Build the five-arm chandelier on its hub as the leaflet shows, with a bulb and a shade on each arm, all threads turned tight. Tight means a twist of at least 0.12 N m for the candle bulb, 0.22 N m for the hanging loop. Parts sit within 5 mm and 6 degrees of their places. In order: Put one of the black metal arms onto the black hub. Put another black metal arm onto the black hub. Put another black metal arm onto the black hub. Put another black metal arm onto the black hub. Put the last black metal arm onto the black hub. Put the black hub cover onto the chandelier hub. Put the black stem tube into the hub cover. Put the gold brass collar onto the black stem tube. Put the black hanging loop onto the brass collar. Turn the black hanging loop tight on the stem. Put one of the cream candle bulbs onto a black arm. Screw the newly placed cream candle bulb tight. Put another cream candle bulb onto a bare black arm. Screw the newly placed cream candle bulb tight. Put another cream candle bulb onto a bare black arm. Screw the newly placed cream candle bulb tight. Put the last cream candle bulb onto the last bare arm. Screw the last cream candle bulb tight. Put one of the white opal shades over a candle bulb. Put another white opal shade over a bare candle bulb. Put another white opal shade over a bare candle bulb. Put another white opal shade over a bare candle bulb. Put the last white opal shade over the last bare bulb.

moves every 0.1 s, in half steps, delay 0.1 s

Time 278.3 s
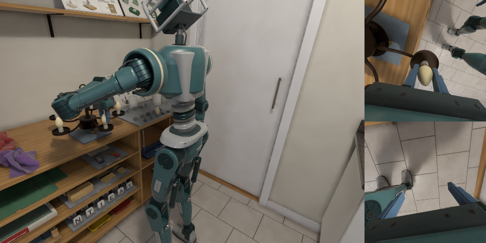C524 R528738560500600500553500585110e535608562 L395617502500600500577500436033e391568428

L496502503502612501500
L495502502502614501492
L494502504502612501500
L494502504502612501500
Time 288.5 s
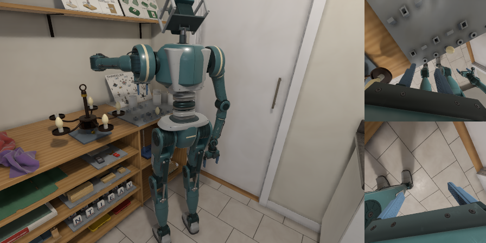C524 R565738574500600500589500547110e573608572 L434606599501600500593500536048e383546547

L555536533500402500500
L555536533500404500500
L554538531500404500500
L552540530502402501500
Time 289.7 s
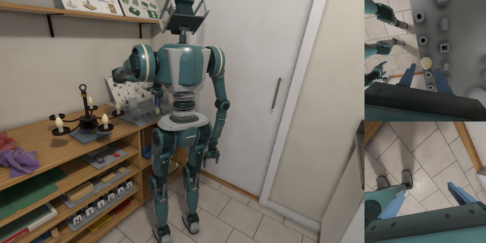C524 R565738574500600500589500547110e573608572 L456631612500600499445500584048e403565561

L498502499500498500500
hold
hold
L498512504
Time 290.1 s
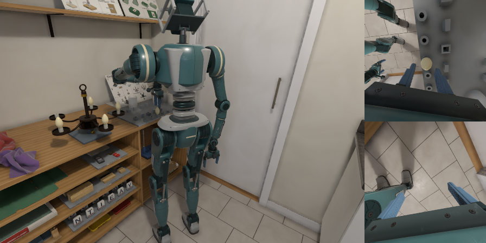C524 R565738574500600500589500547110e573608572 L456631612500600500444500583048e403565561

L496528505502500501500
L496548503
L497558501
L498552499
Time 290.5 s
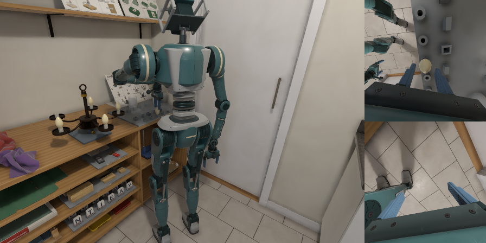C524 R565738574500600500589500547110e573608572 L455638613500600500444500583048e405569560

L500536500
L500518500
L500506500
hold
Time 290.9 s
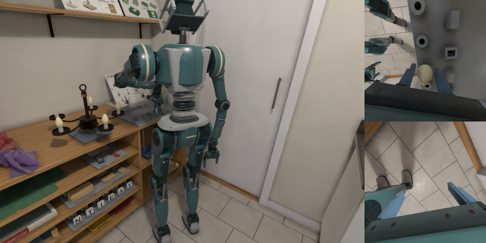C524 R565738574500600500589500547110e573608572 L455645612500600500444500583048e406571559

L500500500500500500478
hold
hold
hold
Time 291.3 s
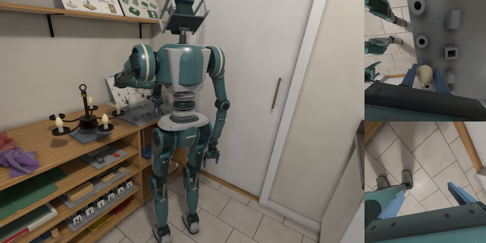C524 R565738574500600500589500547110e573608572 L455645612500600500444500583034e406571559

hold
hold
hold
L500500500500500500490
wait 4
L500484500
L500468500
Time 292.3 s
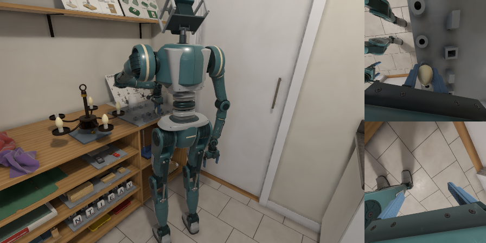C524 R565738574500600500589500547110e573608572 L455644612500600500444500583033e406571559

L500448500
L496436498500494500500
L475434488500470500500
L451446474498446499500
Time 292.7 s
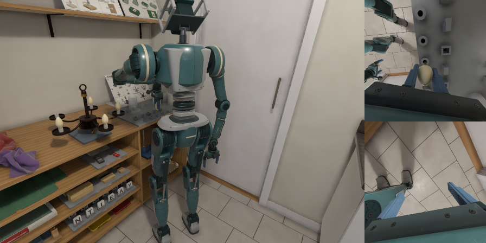C524 R565738574500600500589500547110e573608572 L453632612500600501437499577033e401566559

L421454457498428499500
L402458446498418499500
L395462442498414499500
L393466441497414501500
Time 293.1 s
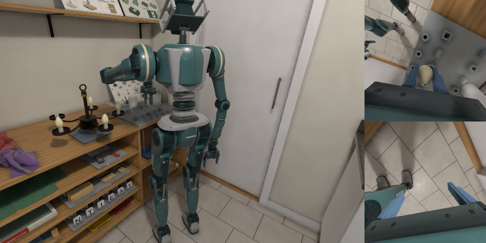C524 R565738574500600500589500547110e573608572 L434622601500600501405500530033e386562544

L391466440497414501500
L391466440498416499500
L390466442500416500500
L388464441499414502500
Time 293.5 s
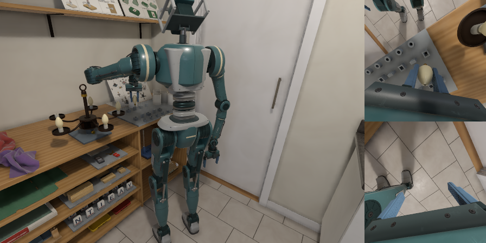C524 R565738574500600500589500547110e573608572 L411615588500600501405501468033e375558523

L391464440497416501500
L393466441498416499500
L391466440498416499500
L391466440500416500500
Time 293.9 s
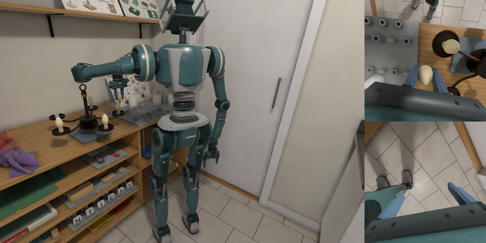C524 R565738574500600500589500547110e573608572 L388607575500600500442500419033e370551503

L390464442500416500500
L390464442498414499500
L391464440498416499500
L393466441497416501500
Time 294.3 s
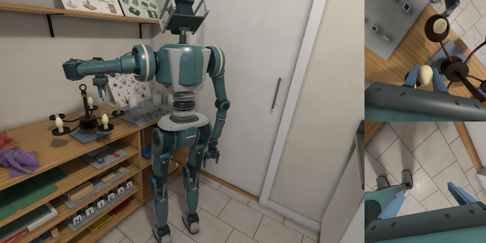C524 R565738574500600500589500547110e573608572 L365599562501600500501500400033e371544488

L391464440499416502500
L390464442499416502500
L390464442500416500500
L391466440498416499500
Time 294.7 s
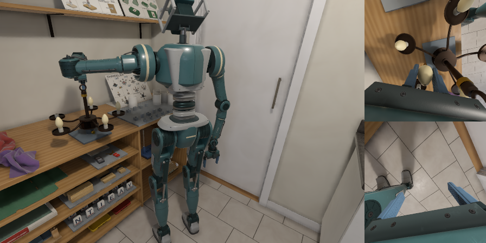C524 R565738574500600500589500547110e573608572 L342592550500600500559500419033e372541482

L391466440498416499500
L393470441497414501500
L401488447497408501500e493496523
L411516454497404501500
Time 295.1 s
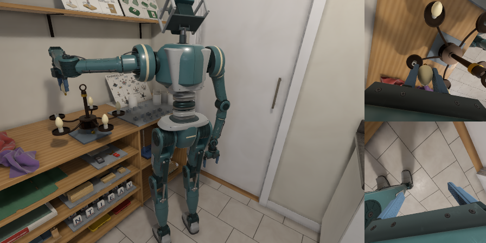C524 R565738574500600500589500547110e573608572 L320586537501600500596499472033e371540484

L432554467499402502500
L458588477497404501500
L480604490497420501500
L495604497499438502500
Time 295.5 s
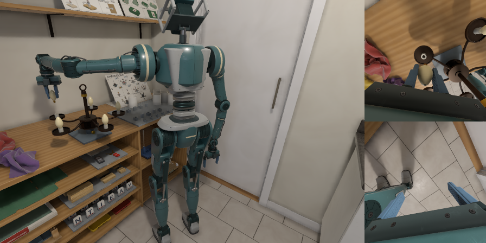C524 R565738574500600500589500547110e573608572 L309601531501600500592499538033e371544489

L502578501499466502500
L500544500500488500500
L499520502
L501510503
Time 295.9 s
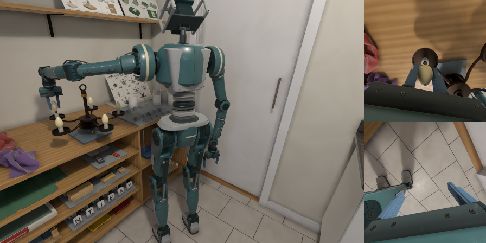C524 R565738574500600500589500547110e573608572 L309613532500600500585500552033e371547491

hold
hold
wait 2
L498500499500498500500
L498500499500490500500
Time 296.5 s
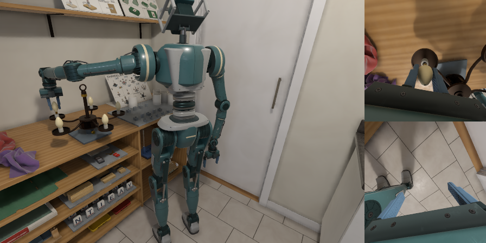C524 R565738574500600500589500547110e573608572 L309614532500600500585500552033e371547491

L497502501500484500500
L497506501500488500500
L498510499
L500512500
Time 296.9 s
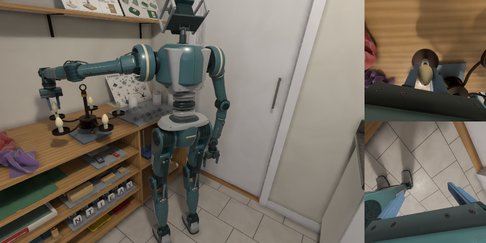C524 R565738574500600500589500547110e573608572 L309614532500600500581500559033e371548492

L500512500
L500512500
L500510500
L500506500
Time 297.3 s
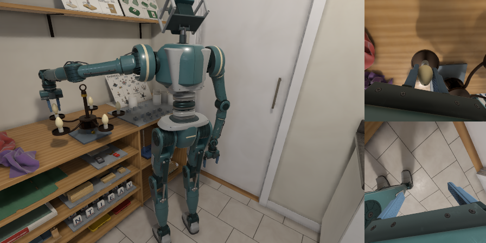C524 R565738574500600500589500547110e573608572 L309617532501600500581499559033e371549493

L500500500
hold
hold
hold
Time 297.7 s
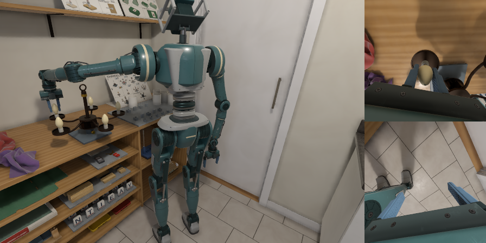C524 R565738574500600500589500547110e573608572 L309617532500600500581500559033e371549492

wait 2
L501500498500544500500
L501500498501590503500
L501502498501612503500
L500502500501610503500
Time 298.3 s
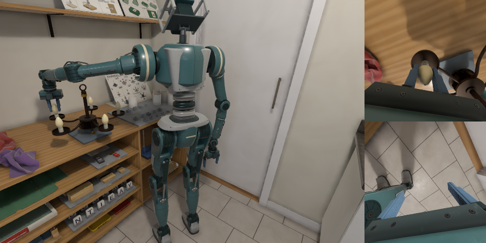C524 R565738574500600500589500547110e573608572 L309617531500600500599500511033e371549492

L500502500499612502500
L498502499501612503500
L498502499501612503500
L498502499501612503500
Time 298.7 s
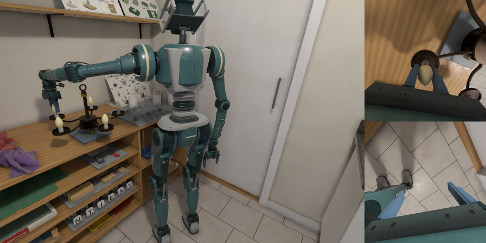C524 R565738574500600500589500547110e573608572 L309617531501600500576500435033e371549492

L497502501501612503500
L497502501501612503500
L498500499501612503500
L498500499501612503500
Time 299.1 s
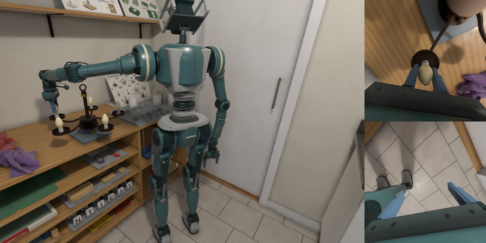C524 R565738574500600500589500547110e573608572 L309617531500600500505500400033e371549492

L498502499502612501500
L497502501499610502500
L497500501501612503500
L498500499501612503500
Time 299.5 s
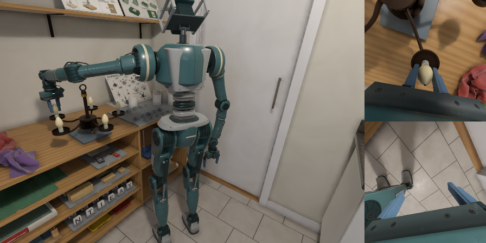C524 R565738574500600500589500547110e573608572 L309617532501600500431500428033e371549492

L498502499501612503500
L498502499501612503500
L497502501501612503500
L497502501501612503500
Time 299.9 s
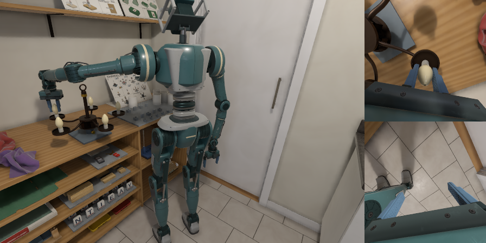C524 R565738574500600500589500547110e573608572 L309617531501600500400501501033e371549492

L497502501500612504500
L498502499502612505500
L500502500503612504500
L500502500501612503500
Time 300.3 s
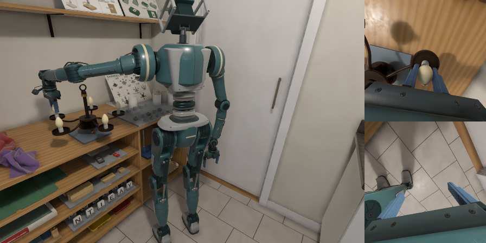C524 R565738574500600500589500547110e573608572 L309617531501600500432500574033e371549492

L499502502501612503500
L500502500502612501500
L502502501502612501500
L502502501500598500510
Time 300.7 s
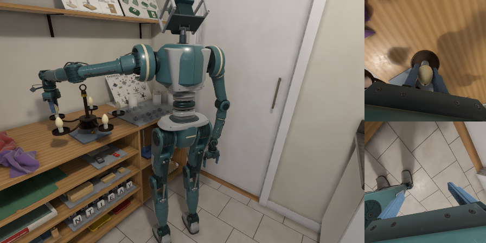C524 R565738574500600500589500547110e573608572 L309617531500600500508500600033e371549492

L502502501500520500500
L502502501500438500500e498494499
L498500499498396499500
L498498499498388499500
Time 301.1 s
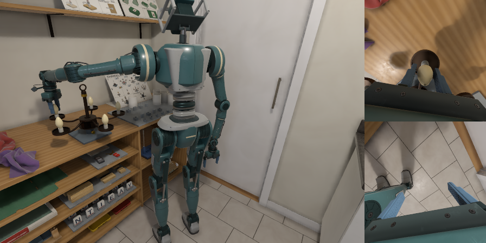C524 R565738574500600500588500547110e572608572 L309618531500600500485500599043e371549492

L500500500498388499500
L500500500500386500500
L500500500500388500500
L500500500500388500500
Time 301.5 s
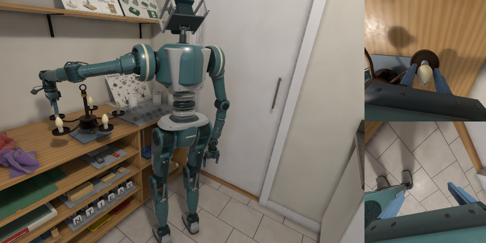C524 R565738574500600500588500547110e572608572 L309618531500600500417500556043e371549492

L500500500499388497500
L500500500499388497500
L500500500498388499500
L501500498498386499500
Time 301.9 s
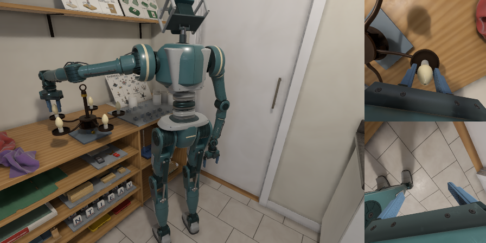C524 R565738574500600500589500547110e572608572 L309618531501600500403500478043e371549493

L500500500500388500500
L500500500500388500500
L500500500498388499500
L500500500498386499500
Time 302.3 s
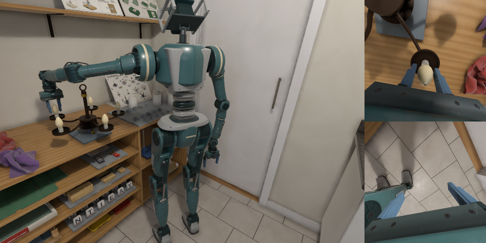C524 R565738574500600500589500547110e572608572 L309618531500600500450500413043e371549492

L499500502498388499500
L500500500498388499500
L500500500498388499500
L500500500500388500500
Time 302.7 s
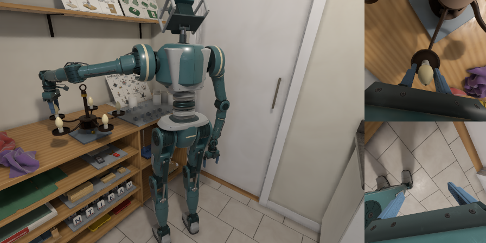C524 R565738574500600500589500547110e572608572 L309618531500600500529500404043e371550492

L500500500500388500500
L500500500498388499500
L500500500499386497500e499494502
L500500500499386497500
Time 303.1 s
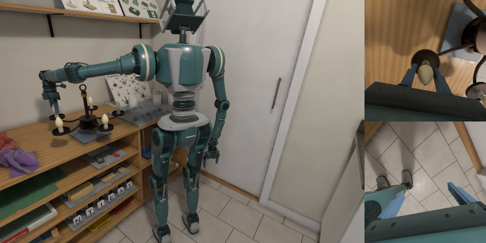C524 R565738574500600500589500547110e573608572 L309618532500600500590500457043e371549492

L501498498498386499500
L502500501498388499500
L500500500500388500500
L500500500500396500500
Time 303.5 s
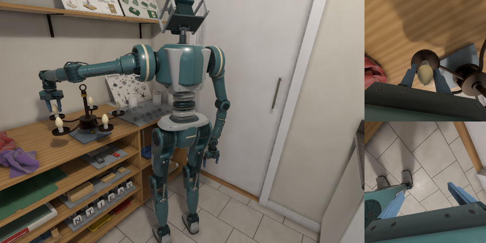C524 R565738574500600500588500547110e573608572 L309618531500600500593500537043e371549492

L500500500498434499500
L500500500498474499500
hold
hold
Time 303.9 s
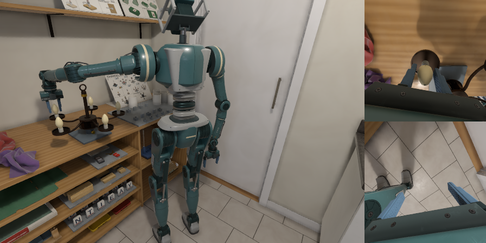C524 R565738574500600500589500547110e573608572 L309617531500600499578500563043e371549492

L500500500502546501483
L500500500502592501500
L500502500502612501500
L500502500500614500500
